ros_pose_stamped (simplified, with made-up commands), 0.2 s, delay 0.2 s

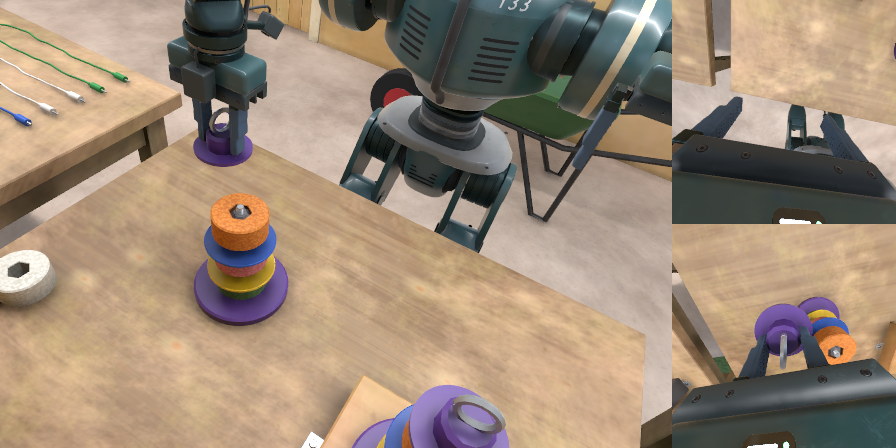R 434 -197 203, 0 0 -100, -5 100 0, 42. L 303 279 303, 0 0 -100, 0 -100 0, 110. Base. Camera 814 147 567, -65 -27 -71, -50 86 14
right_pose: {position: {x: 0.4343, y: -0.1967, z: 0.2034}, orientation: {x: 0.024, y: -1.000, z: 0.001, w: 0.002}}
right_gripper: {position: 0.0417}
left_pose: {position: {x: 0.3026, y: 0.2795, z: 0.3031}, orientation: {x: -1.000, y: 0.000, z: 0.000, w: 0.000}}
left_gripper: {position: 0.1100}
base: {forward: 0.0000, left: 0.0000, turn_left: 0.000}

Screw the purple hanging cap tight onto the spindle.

right_pose: {position: {x: 0.4782, y: -0.1457, z: 0.2217}, orientation: {x: 0.177, y: -0.984, z: 0.000, w: -0.001}}
right_gripper: {position: 0.0318}
left_pose: {position: {x: 0.3027, y: 0.2797, z: 0.3030}, orientation: {x: -1.000, y: 0.000, z: 0.000, w: 0.000}}
base: {forward: -0.0001, left: 0.0000, turn_left: 0.000}
